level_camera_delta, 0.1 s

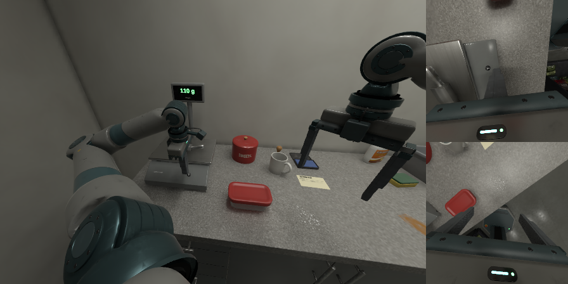R 301 260 269, 0 100 0, 61 0 -79, 128. L -117 408 456, 0 100 9, -13 9 -99, 0. Camera 530, 0 51 86, 100 0 0

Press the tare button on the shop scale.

R500500500500500500500 L500501500500500500500
